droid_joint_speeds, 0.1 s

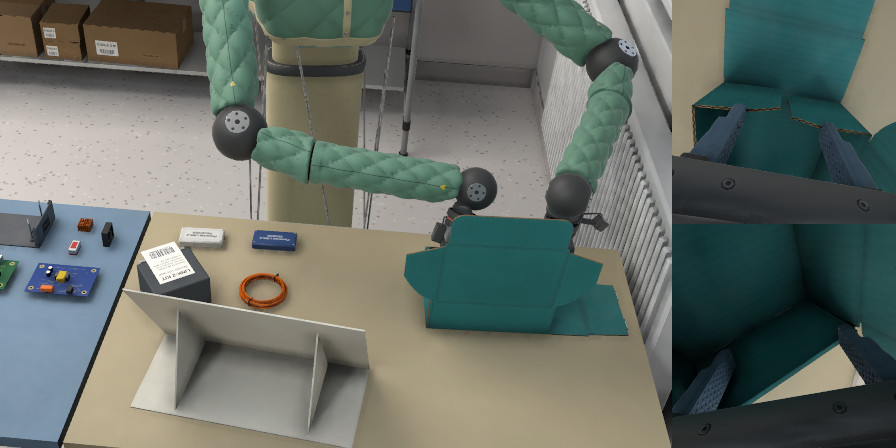R joints 57 0 -85 77 31 -102 -2, 757 201 921, 36 -35 -86, 89 -15 43, 102. L joints 43 53 -53 92 63 -86 -68, 775 432 941, 1 0 -100, 99 -15 1, 73. Torso joints 887. Base. Camera 2065 -174 2147, -77 9 -63, 9 100 4

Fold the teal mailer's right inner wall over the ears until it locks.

[-0.03, 0.03, -0.02, -0.01, -0.03, 0.13, -0.03, 0.09, 0.00, -0.01, 0.00, -0.02, 0.00, 0.00, -0.01, 0.32, -0.002, 0.000, 0.000, 0.00]
